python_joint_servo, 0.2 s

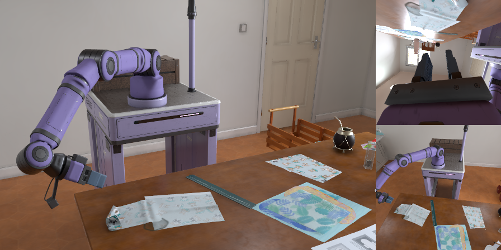R joints 40 78 0 45 40 100 21, 871 -446 916, -2 84 -55, -94 -20 -28, 31. Camera 1811 -597 1397, -86 40 -32, 43 90 0
arm.servo_j([0.693, 1.356, 0.004, 0.784, 0.692, 1.738, 0.364])
arm.gripper.move(0.031)

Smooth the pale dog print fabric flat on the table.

arm.servo_j([0.632, 1.304, -0.036, 0.861, 0.585, 1.616, 0.190])
arm.gripper.move(0.026)
